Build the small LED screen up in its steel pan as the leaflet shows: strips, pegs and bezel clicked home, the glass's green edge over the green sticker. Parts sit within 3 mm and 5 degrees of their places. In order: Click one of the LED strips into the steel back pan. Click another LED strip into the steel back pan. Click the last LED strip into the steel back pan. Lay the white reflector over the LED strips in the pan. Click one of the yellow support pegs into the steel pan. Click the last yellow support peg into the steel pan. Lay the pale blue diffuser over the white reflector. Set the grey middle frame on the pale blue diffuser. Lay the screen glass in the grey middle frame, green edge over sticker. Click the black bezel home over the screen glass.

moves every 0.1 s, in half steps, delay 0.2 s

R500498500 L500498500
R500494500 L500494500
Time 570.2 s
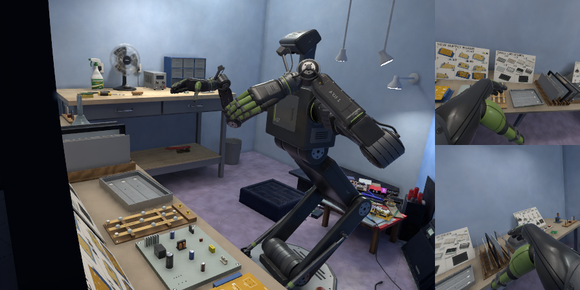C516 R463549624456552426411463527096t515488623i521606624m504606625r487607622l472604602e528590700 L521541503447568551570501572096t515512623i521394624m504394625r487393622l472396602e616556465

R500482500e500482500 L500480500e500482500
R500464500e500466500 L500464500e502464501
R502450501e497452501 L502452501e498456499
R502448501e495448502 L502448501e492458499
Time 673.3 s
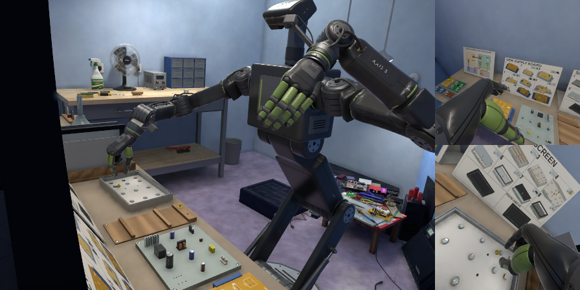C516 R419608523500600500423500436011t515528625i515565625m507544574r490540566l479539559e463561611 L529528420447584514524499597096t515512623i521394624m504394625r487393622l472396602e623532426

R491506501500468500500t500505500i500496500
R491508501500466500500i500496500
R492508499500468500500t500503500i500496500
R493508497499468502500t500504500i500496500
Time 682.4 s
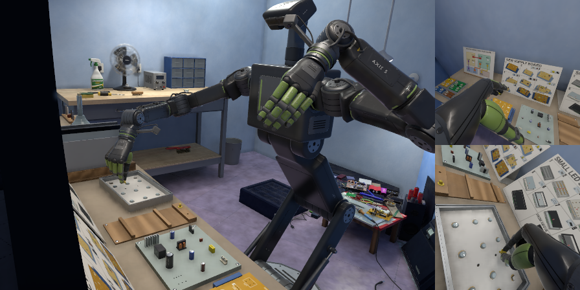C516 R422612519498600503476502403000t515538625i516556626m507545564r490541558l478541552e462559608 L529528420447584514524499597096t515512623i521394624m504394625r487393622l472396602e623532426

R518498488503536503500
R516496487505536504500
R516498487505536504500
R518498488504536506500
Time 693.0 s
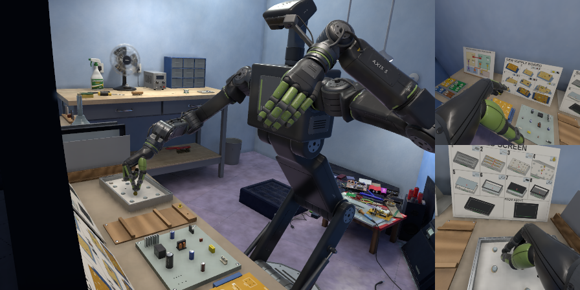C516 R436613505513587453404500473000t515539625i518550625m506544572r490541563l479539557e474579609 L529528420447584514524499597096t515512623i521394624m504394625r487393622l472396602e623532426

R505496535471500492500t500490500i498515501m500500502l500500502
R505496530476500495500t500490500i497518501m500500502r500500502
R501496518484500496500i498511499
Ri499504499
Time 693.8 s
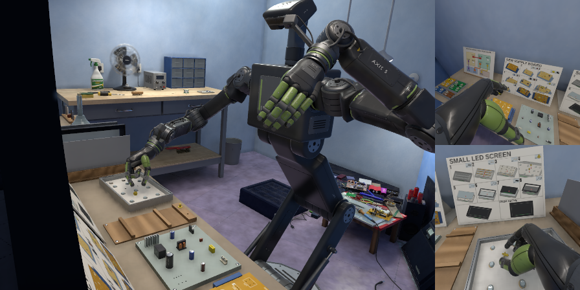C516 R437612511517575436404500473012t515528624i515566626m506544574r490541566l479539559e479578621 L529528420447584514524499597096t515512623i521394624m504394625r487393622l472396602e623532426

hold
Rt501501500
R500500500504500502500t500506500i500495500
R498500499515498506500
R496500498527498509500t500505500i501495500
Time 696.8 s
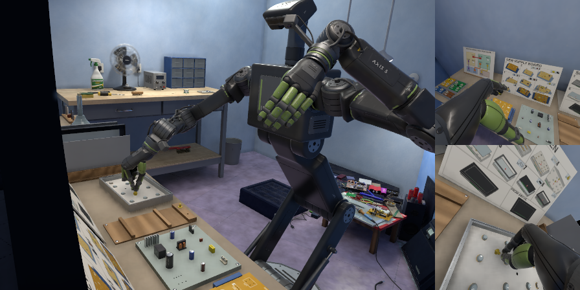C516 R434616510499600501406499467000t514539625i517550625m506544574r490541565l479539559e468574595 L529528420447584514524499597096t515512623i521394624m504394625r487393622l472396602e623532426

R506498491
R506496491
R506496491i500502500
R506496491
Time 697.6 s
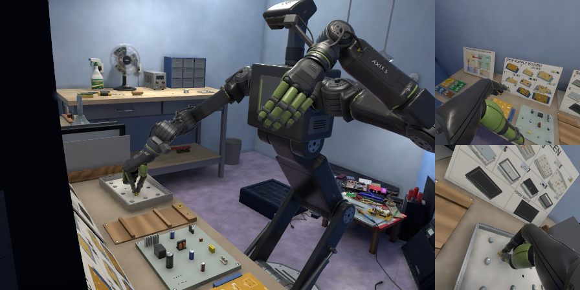C516 R436616506499600500406499467000t514539625i517551625m506544574r490541565l479539559e469575591 L529528420447584514524499597096t515512623i521394624m504394625r487393622l472396602e623532426

R506496491t501503499i500501500m500500497r500500498l500500498
R506496491t501503499m500500499r500500499l500500499
R505496493r499500500
R505494493t501505499m500500502r500500501l500500501
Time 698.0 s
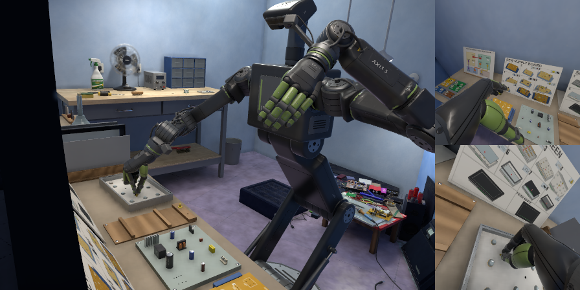C516 R437616504499600500406499467000t514539625i517550625m506544573r490541565l479539558e469575589 L529528420447584514524499597096t515512623i521394624m504394625r487393622l472396602e623532426

R504492495i499500500r500500501
R501488498r500500501
R500486500t501505499
R500484504t502508498i501496498m500500499r500500499
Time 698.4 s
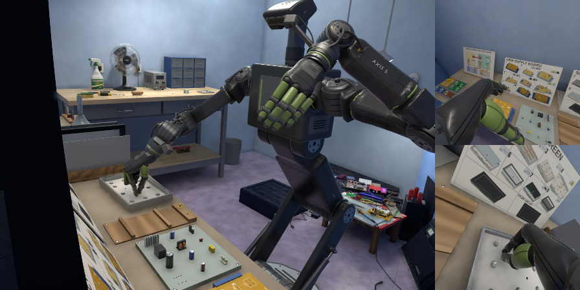C516 R438615502499600500406499467000t514539625i517550625m506544573r490541565l478539559e469575587 L529528420447584514524499597096t515512623i521394624m504394625r487393622l472396602e623532426

R500486506i501495498m500500498r500500498l501500498
Rt502506498i501497499m500500497l501501498
Rt501502499i500501500m500500499l501500499
Rm500500501r500500501l500500501
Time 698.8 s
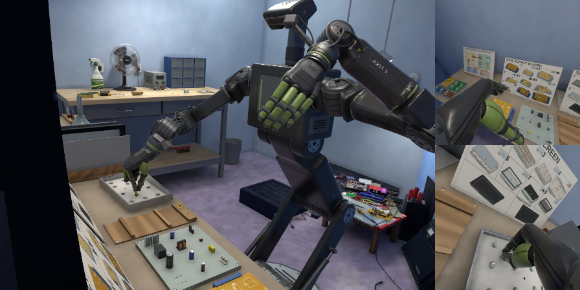C516 R438612502499600500406499467000t514540625i517550625m506544573r490541564l478539558e469574587 L529528420447584514524499597096t515512623i521394624m504394625r487393622l472396602e623532426

Ri500502500m500500502r500500502
Rm500500502l500500502
hold
R500498504494498498500t501503499i500503500
R500498511481496492500t501497500i499508502m500500501e499500539
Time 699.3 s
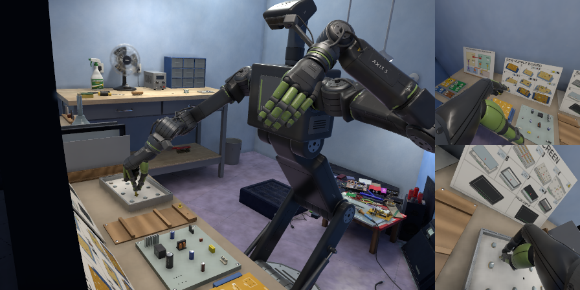C516 R438612503499600500406499467000t514539625i517550625m506544573r490540565l479539559e469574587 L529528420447584514524499597096t515512623i521394624m504394625r487393622l472396602e623532426

R499498519470496488500t501491499i498517502r500500501
R500498522467494486500t501489499i498518501
R501498520467494486500t500492500i498514500
R499500519467494486500i499503497
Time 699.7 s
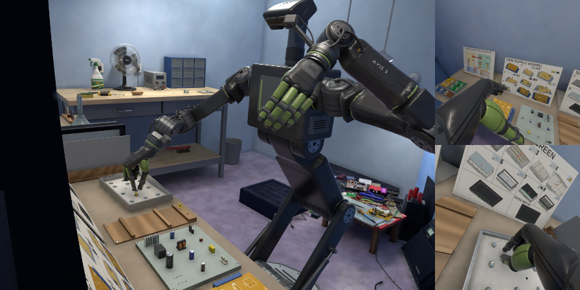C516 R438612504505599485407500464002t515534624i516558627m506544574r490540566l479539559e469575595 L529528420447584514524499597096t515512623i521394624m504394625r487393622l472396602e623532426

R500500517467494486500
R500500517467494486500i500499499
R499500519467494486500
R499500519467494486500
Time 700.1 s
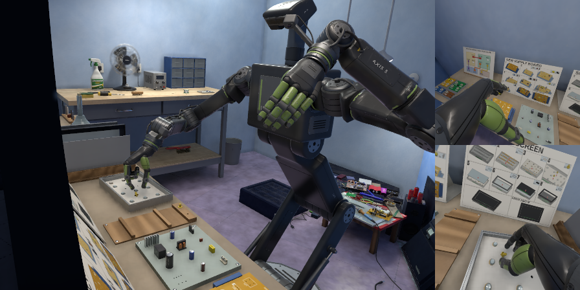C516 R438612507516591462408500460012t515528625i515565625m506544574r490540566l479539560e472576608 L529528420447584514524499597096t515512623i521394624m504394625r487393622l472396602e623532426

R498500514471496491500t500501500
R499498508
R501498503496500498500
R502498501
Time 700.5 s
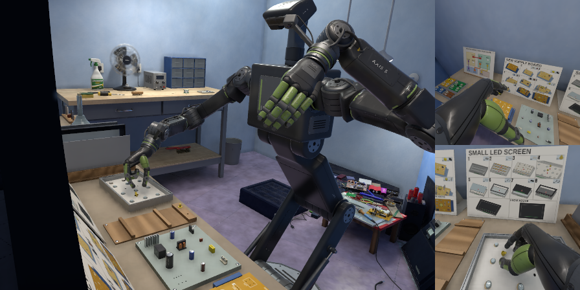C516 R438612509525580445410499457011t515528625i515565625m506544574r490540566l479539560e475576618 L529528420447584514524499597096t515512623i521394624m504394625r487393622l472396602e623532426

hold
R497504501496496498500
R490512503490490494500
R485518505486488492500e488482504
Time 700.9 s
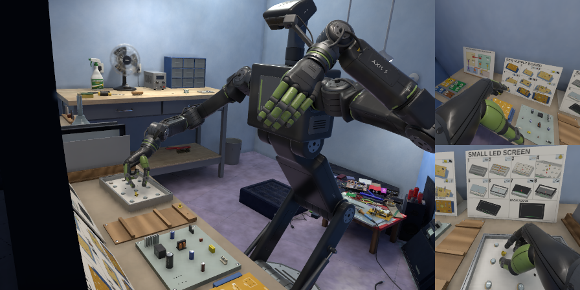C516 R438612509526579444410499457011t515529625i515565625m506544574r490540566l479539560e476575618 L529528420447584514524499597096t515512623i521394624m504394625r487393622l472396602e622532426

R484514507486490492500
R488510504491494496500
R496508498
R505508493498500499500
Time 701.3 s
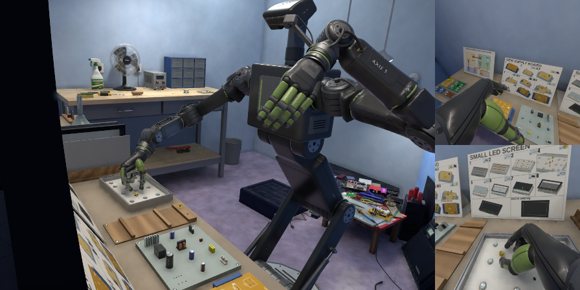C516 R435616510534572440413499450011t515529625i515565625m506544574r490540566l479539560e474573619 L529528420447584514524499597096t515512623i521394624m504394625r487393622l472396602e623532426

R507508494
R506506496
R503504497
R503502497
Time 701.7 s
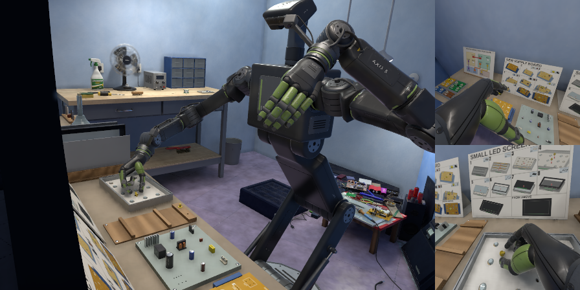C516 R435618508535571439414499450011t515529625i515565625m506544574r490540566l479539560e474574617 L529528420447584514524499597096t515512623i521394624m504394625r487393622l472396602e623532426

hold
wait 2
Rt500506500i500497501
hold
Rt500506500i500495500
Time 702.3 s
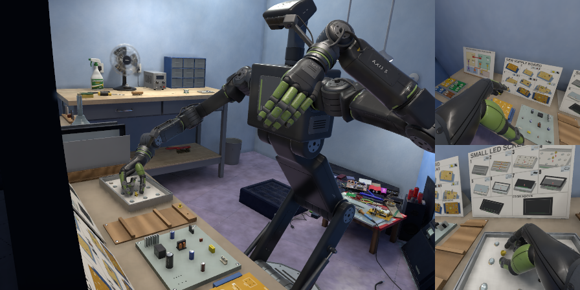C516 R436618507535571439414499450011t515529625i515565625m506544574r490540566l479539560e474574617 L529528420447584514524499597096t515512623i521394624m504394625r487393622l472396602e623532426

Rt500505500i500493500
Rt500505500i500493500
Rt500505500i501494500
Rt500506500i501493499
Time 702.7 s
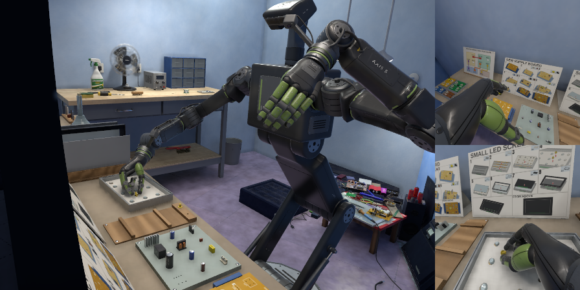C516 R436618507535571439414499450002t515536625i515560626m506544574r490540566l479539560e474574617 L529528420447584514524499597096t515512623i521394624m504394625r487393622l472396602e623532426

Rt500504498i501494498m500500499r500500499
Rt501508496i502490496m500500497r500500497l500500497
Rl501500497
Rt501511497i501490497m500500497r500500497
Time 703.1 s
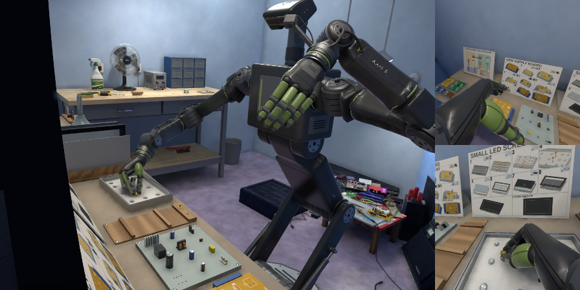C516 R436618507535571439414499450000t515538625i516556627m506544574r490541566l479539560e474574617 L529528420447584514524499597096t515512623i521394624m504394625r487393622l472396602e623532426

Rt501510498m500500497r500500497l501501498
hold
Ri502489497m500500497r500500497l500500498
Rm500500497r500500497l500500498
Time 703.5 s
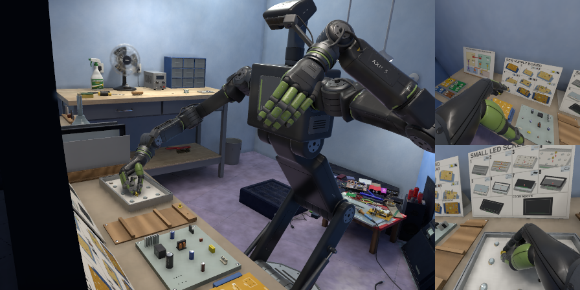C516 R436618507535571439414499450000t515538625i516556626m506544570r490540562l479539556e474574617 L529528420447584514524499597096t515512623i521394624m504394625r487393622l472396602e623532426

R502496501
R502488501m500500497r500501498l500501498
R499478502
R498470504502500501500
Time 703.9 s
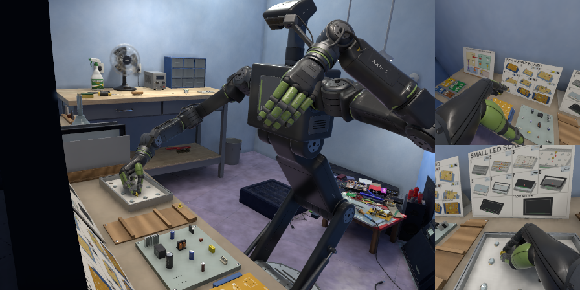C516 R436618507535571439414499450000t515538625i516555627m506544567r490540559l479540554e474574617 L529528420447584514524499597096t515512623i521394624m504394625r487393622l472396602e623532426

R497470507509498506500t502510497m500501499r499501499
R491480511519496512500
R486488514526494517500
R485492516528494520500
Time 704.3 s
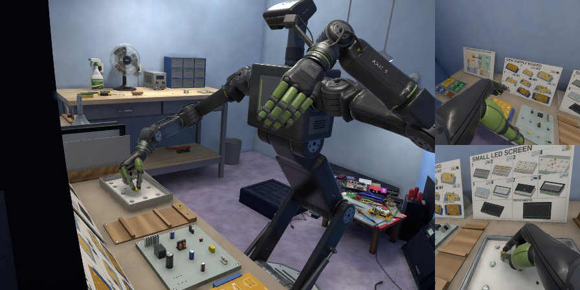C516 R435613508534574441414499449000t515538625i516555627m506544564r490541558l479541552e473572618 L529528420447584514524499597096t515512623i521394624m504394625r487393622l472396602e623532426

R485494516528494520500
R485494516529494518500
R485494516529494518500
R486494514528494520500
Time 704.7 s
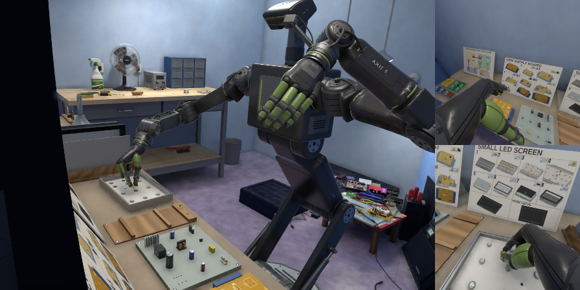C516 R432612511526586457416498446000t515538625i516555627m506545564r490542557l478541552e470569616 L529528420447584514524499597096t515512623i521394624m504394625r487393622l472396602e623532426

R488494514528494520500
R487494516528494520500
R485494516529494518500
R485494516529494518500
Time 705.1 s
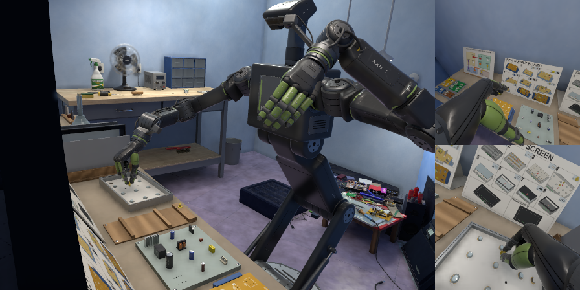C516 R428612515512597480419498441000t515538625i516555627m506545564r490542557l478541552e467566612 L529528420447584514524499597096t515512623i521394624m504394625r487393622l472396602e623532426

R488498513526494517500e488486482
R494510509517496511500
R496514505
R500508504502500501500
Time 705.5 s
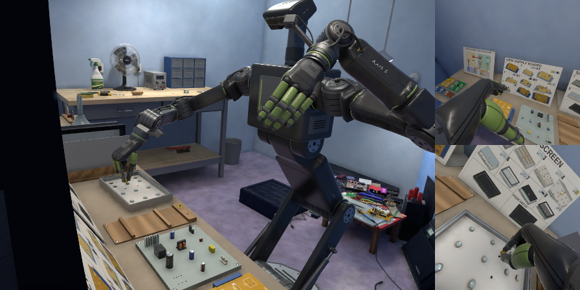C516 R424611519499600501422500437000t515538625i516555627m506545564r490542557l478541552e464563608 L529528420447584514524499597096t515512623i521394624m504394625r487393622l472396602e623532426

R501500503
hold
hold
R500504500
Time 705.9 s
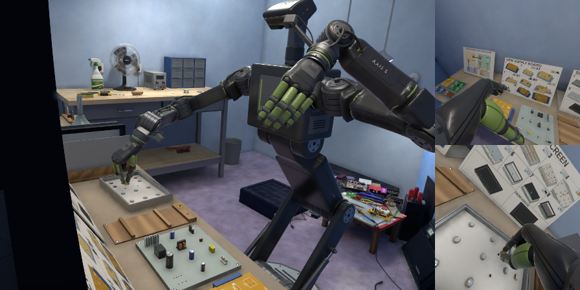C516 R423613520497600504422500437000t515538625i516555627m506545564r490542557l478541552e464564608 L529528420447584514524499597096t515512623i521394624m504394625r487393622l472396602e623532426

R500510500
R501512503
R501508503
R501506503
R502504501
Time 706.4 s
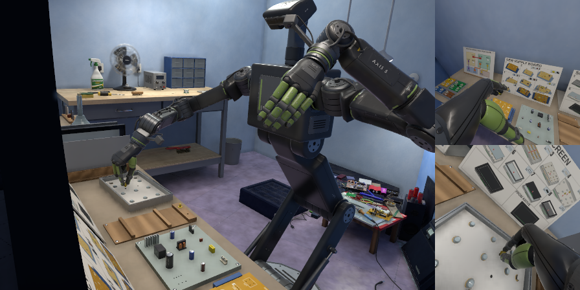C516 R423615519497600504423500437000t515538625i516555627m506545564r490542557l478541552e464564607 L529528420447584514524499597096t515512623i521394624m504394625r487393622l472396602e623532426

R502502501
R502504501
R501504503
R501504503
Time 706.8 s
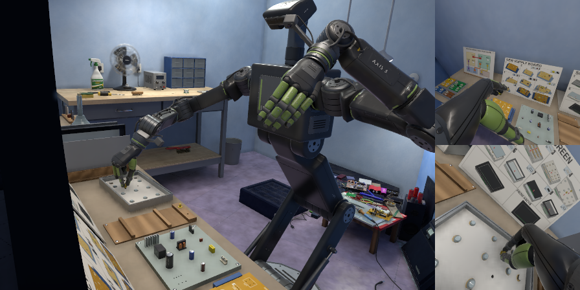C516 R423616519497600504422500437000t515539625i516555626m506545564r490542557l478541552e465565607 L529528420447584514524499597096t515512623i521394624m504394625r487393622l472396602e623532426

hold
R501504503
hold
hold
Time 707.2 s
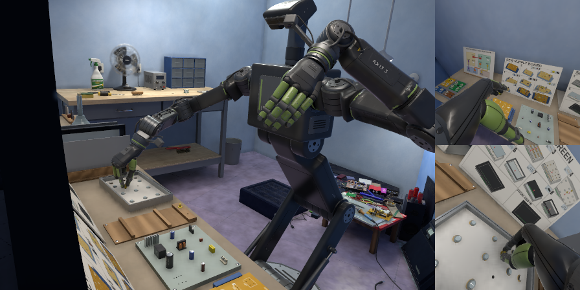C516 R423617519497600504423500437000t515538625i516555627m506545564r490542557l478541552e465565607 L529528420447584514524499597096t515512623i521394624m504394625r487393622l472396602e623532426

hold
R499502502
R501502503
hold
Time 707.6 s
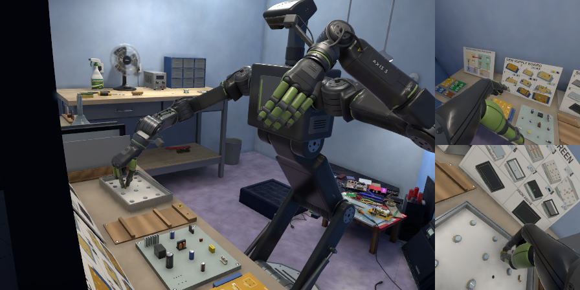C516 R423617519497600504423500437000t515538625i516555627m506545564r490542557l478541552e465565607 L530528420447584514524499597096t515512623i521394624m504394625r487393622l472396602e623532426

R502502505
R501502507t503510497i501490497
hold
R500504506
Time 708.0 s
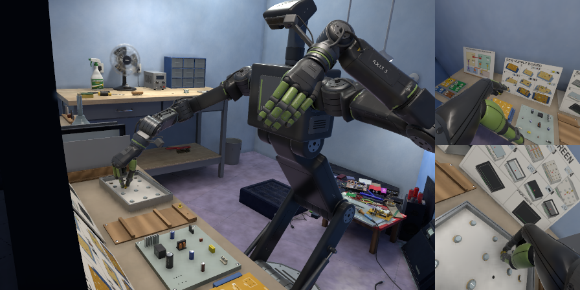C516 R423617519497600504423500437000t515538625i516555627m506545564r490542557l478541552e465565607 L529528420447584514524499597096t515512623i521394624m504394625r487393622l472396602e623532426

R500504504
R501504503
hold
R501506503
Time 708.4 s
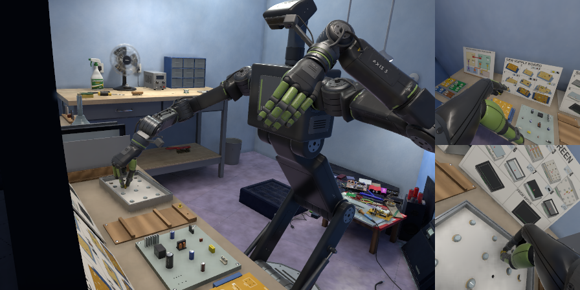C516 R423617519497600504423500437000t516539625i516556627m506545564r490542557l478541552e465565607 L530528420447584514524499597096t515512623i521394624m504394625r487393622l472396602e623532426

hold
hold
hold
R500504504t501510497
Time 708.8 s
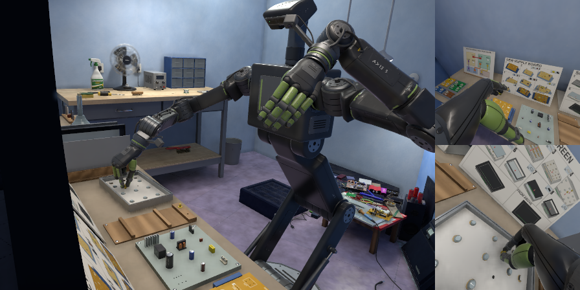C516 R423617519497600504423500437000t516539625i516556627m506545564r490542557l478541552e465565607 L530528420447584514524499597096t515512623i521394624m504394625r487393622l472396602e623532426

R503502503
R503500503
hold
hold
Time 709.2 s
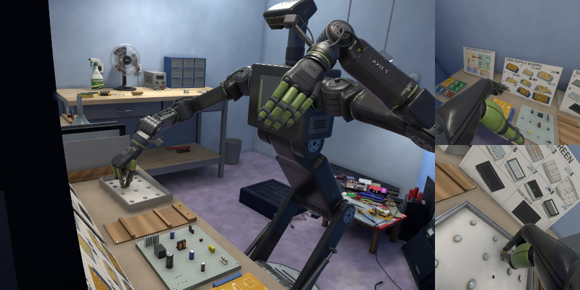C516 R423617519497600504423500437000t516539625i516556627m506545564r490542557l478541552e465565607 L529528420447584514524499597096t515512623i521394624m504394625r487393622l472396602e623532426

Rt500505499i501494499
Rt500499500i500499500
R501500503t500498500i500502500
Rt500496500i499505500
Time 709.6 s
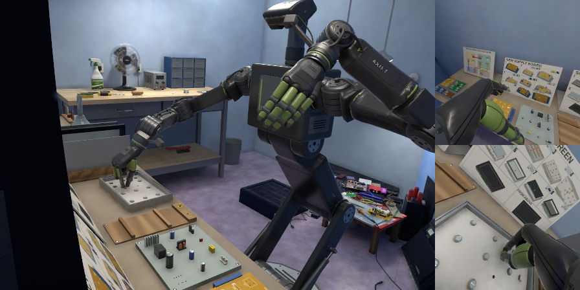C516 R424617519497600504423500437000t516539625i516556627m506545564r490542557l478541552e465565607 L529528420447584514524499597096t515512623i521394624m504394625r487393622l472396602e623532426

Rt500491499i498512499m500499503r500500502l500500502
Rt500491499i498515499m500499505
Rt500496499i499511496m500498505r500499506l501497503
Rt499500500i500502498m500499504l501498503
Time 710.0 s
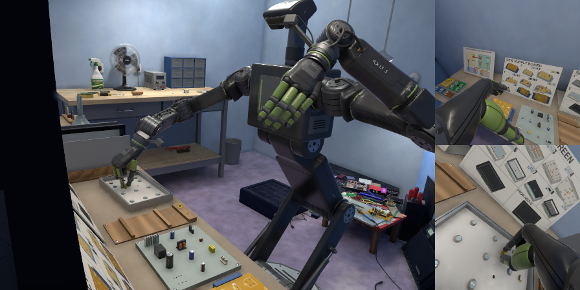C516 R424617519497600504423500437004t516533625i515559627m506545565r490542558l478541553e465565607 L529528420447584514524499597096t515512623i521394624m504394625r487393622l472396602e623532426

Ri501496500m500499504r500499505l501499503
Rt500502500i501495501m500500502r500500502l500500502
Rt500501500i500496501m500500502r500500502l500500502
Rm500501502
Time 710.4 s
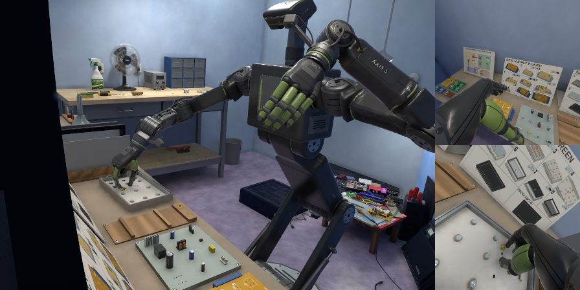C516 R424617519497600504422500437011t515529625i515568625m506543571r490541564l479539557e465565607 L529528420447584514524499597096t515512623i521394624m504394625r487393622l472396602e623532426

Rl500500502
R501496503m500501502
R501490503
R501484503
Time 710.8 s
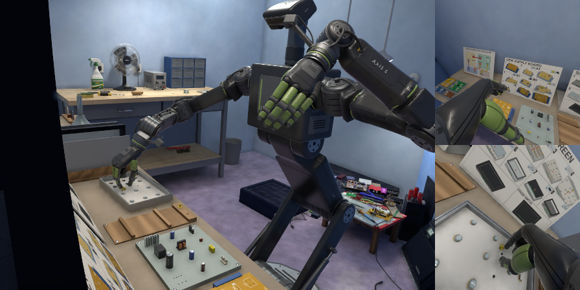C516 R424617519497600504422500437009t515530625i515564626m506543573r490541566l478539559e465565607 L529528420447584514524499597096t515512623i521394624m504394625r487393622l472396602e623532426

R502482501
R501478503496500498500
R501470507493500495500
R501472509493498495500
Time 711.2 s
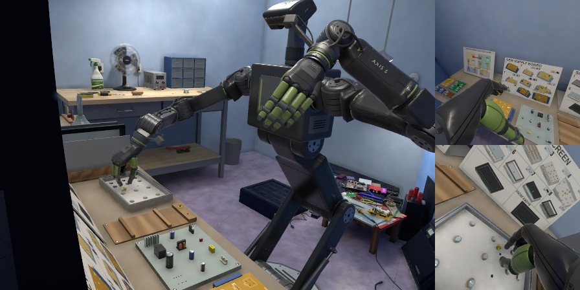C516 R424615519497600504423500437009t515530625i515564626m506544574r490541566l478539560e464565607 L529528420447584514524499597096t515512623i521394624m504394625r487393622l472396602e623532426

hold
hold
hold
R502498501
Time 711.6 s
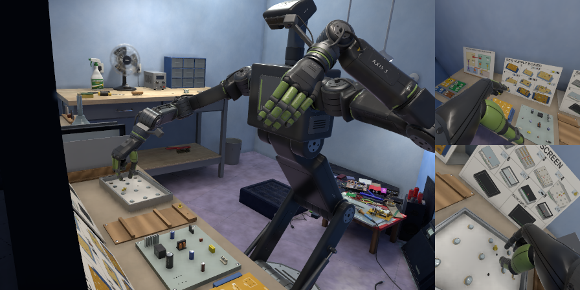C516 R424610520499600500423500436009t515530625i515564626m506544574r490541566l478539560e464563610 L529528420447584514524499597096t515512623i521394624m504394625r487393622l472396602e623532426

hold
R500498500500492500500t500505500i501494500
R499498497500478500500
R497500497500468500500t500505500i501493500
R500500496500464500500t500505500i501494500
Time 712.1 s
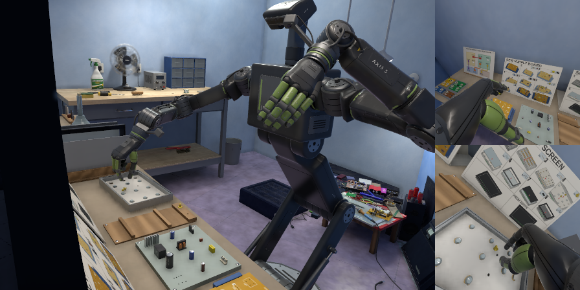C516 R424610520500600500426500433005t515532625i516561626m506544574r490541566l478539560e464563610 L529528420447584514524499597096t515512623i521394624m504394625r487393622l472396602e623532426

R500500496500464500500t500505500i501494500
R498500495498464499500t500505500i501494500
R497498497498462499500t500505500i500496499
R500498496500462500500t500504499i500495499m500500499l501500499
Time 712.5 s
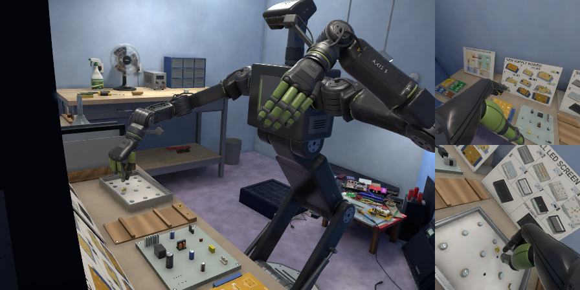C516 R423611518500600501446500416000t515538625i517554626m506544574r490541566l478539560e463561610 L529528420447584514524499597096t515512623i521394624m504394625r487393622l472396602e623532426

R500500496499464502500t501506498i501492498m500500497r500500497l501501498
R498500495499464502500t500505498i501493498l501500497
R498500495500464500500m500500497r500500497
R500500496500464500500m500500497r500500497l500501498e492494477
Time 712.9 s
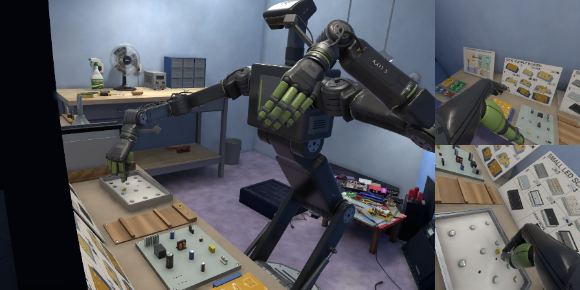C516 R423611517499600500471500404000t515540625i517551625m506544572r490541564l479539558e462560608 L529528420447584514524499597096t515512623i521394624m504394625r487393622l472396602e623532426

R499500497500462500500r500501498
R500498496500462500500m500500498l500501499
R500500496500464500500t501505498i501496498l500500499
R498500495500464500500
